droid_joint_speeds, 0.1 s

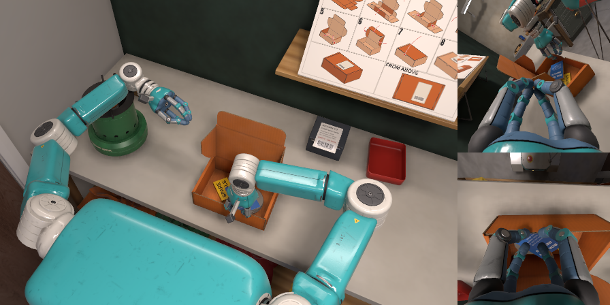R joints 86 36 -78 115 82 -82 51, 371 -52 947, 10 5 -99, 70 71 11, 23, tips 0 -18 123, 19 0 123, 0 18 123, -18 0 123. L joints 56 52 -37 75 143 -82 10, 492 178 1096, -24 -94 -23, -96 26 -7, 5, tips 0 9 123, 9 0 124, 0 -9 124, -9 0 123. Torso joints 456. Base. Camera -163 -227 1945, 56 23 -80, 39 -92 1

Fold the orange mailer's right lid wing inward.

[-0.05, 0.10, -0.10, -0.06, -0.46, 0.30, -0.03, 0.88, 0.000, 0.019, 0.001, -0.011, 0.000, 0.001, 0.000, -0.019, 0.001, 0.011, 0.000, 0.002, 0.01, -0.03, -0.05, 0.23, -0.62, 0.17, -0.69, 0.97, 0.000, 0.000, 0.000, 0.000, 0.000, 0.000, 0.000, 0.000, 0.000, 0.000, 0.000, 0.000, -0.003, 0.000, 0.000, 0.00]
